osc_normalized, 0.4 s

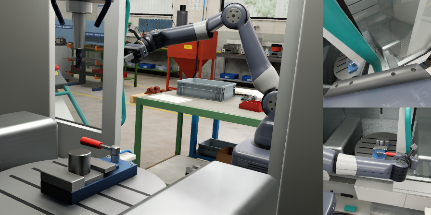R 612 310 321, 24 88 -41, 97 -26 0, 48. Camera -329 1412 448, 53 -82 -20, -83 -55 6

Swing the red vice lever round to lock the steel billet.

[-0.140, -0.245, 0.093, -0.010, 0.023, -0.039, -0.17]
